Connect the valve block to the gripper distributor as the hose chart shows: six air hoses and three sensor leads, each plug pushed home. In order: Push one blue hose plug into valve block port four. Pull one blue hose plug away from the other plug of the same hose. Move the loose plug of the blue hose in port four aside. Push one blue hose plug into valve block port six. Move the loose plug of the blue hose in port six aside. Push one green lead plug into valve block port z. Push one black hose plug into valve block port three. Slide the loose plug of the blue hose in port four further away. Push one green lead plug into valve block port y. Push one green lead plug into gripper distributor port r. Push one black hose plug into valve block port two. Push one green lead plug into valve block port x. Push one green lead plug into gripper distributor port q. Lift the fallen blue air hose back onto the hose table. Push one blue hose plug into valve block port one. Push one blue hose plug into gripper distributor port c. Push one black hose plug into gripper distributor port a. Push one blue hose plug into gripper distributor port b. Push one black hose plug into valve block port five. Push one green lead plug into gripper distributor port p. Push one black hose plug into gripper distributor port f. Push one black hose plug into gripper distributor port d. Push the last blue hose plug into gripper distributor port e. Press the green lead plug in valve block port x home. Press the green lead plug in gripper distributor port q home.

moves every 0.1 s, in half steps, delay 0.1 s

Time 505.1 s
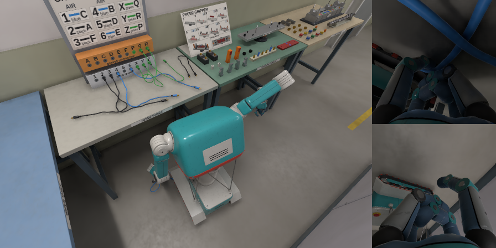C551 R654772493513596475526472408000t500518595i515500623m500484567r485500623e644662462 L459896410552586498414552502000t500482595i505500619m500516567r498500617e460794374

Lr512500491
hold
hold
Lr512500491
hold
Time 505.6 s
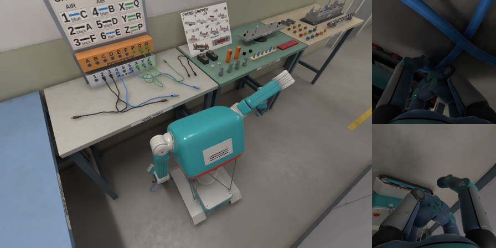C551 R654772493513596475526472408000t500518595i515500623m500484566r485500623e644662462 L459896410552586498415552502000t500482595i506500619m500516567r498500617e460794374

hold
Lr512500491
hold
Lr511500490
hold
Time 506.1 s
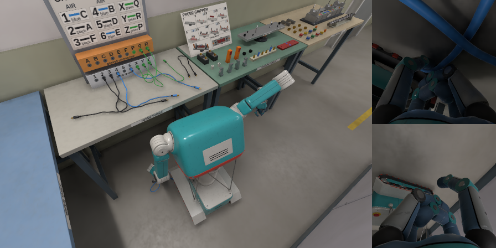C551 R654772493513596475526472408000t500518595i515500623m500484567r485500623e644662462 L459896410552585498415552502000t500482595i506500619m500516567r499500616e460794374

Lr512500490
Lr512500490
hold
L500496498 B500500498
